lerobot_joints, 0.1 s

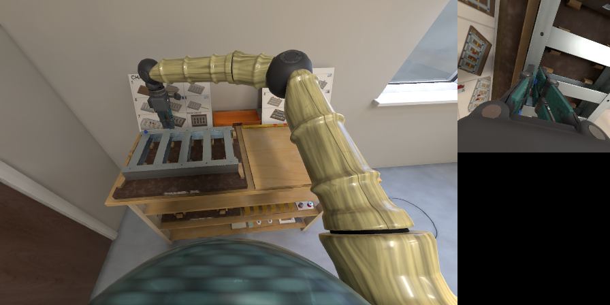R joints 108 -3 77 73 112 83 -22, 735 288 124, -1 0 -100, -100 -9 1, 6. Torso joints 553. Base. Head 0 46. Camera 131 1 552, 70 0 -72, 0 -100 0
{"j1.pos": 108.1, "j2.pos": -3.0, "j3.pos": 77.3, "j4.pos": 73.3, "j5.pos": 112.1, "j6.pos": 83.1, "j7.pos": -22.4, "grip.pos": 6, "t1.pos": 552.7, "forward.pos": 0.0, "left.pos": 0.0, "turn_left.pos": 0.0, "pan.pos": 0.0, "tilt.pos": 45.8}

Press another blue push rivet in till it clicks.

{"j1.pos": 107.4, "j2.pos": -5.2, "j3.pos": 77.3, "j4.pos": 70.5, "j5.pos": 111.7, "j6.pos": 82.7, "j7.pos": -22.8, "grip.pos": 0, "t1.pos": 552.7, "forward.pos": 0.0, "left.pos": 0.0, "turn_left.pos": 0.0, "pan.pos": 0.0, "tilt.pos": 45.8}
